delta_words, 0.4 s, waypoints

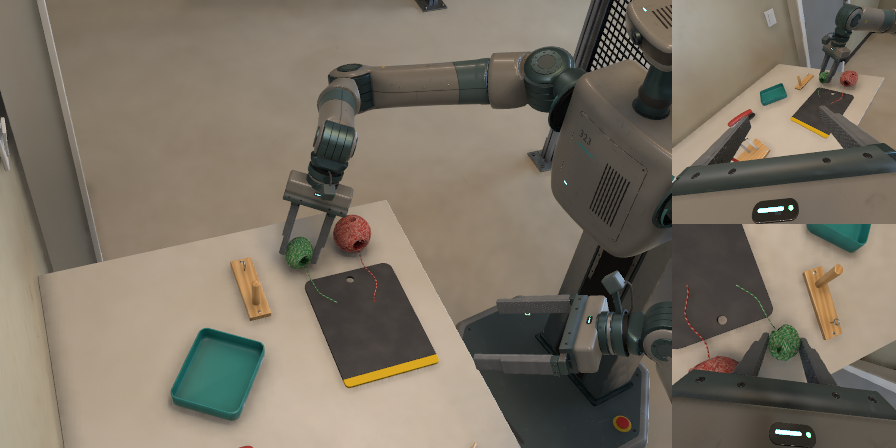R 1 1309 1134, -23 94 -26, -97 -19 16, 56. L 312 1076 778, -84 46 29, 40 16 90, 128. Camera 1344, 4 73 68, 100 -6 0

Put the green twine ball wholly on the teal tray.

R left 2 up 17 near 3 tipright 1 close 5 L right 0 tipaway 0
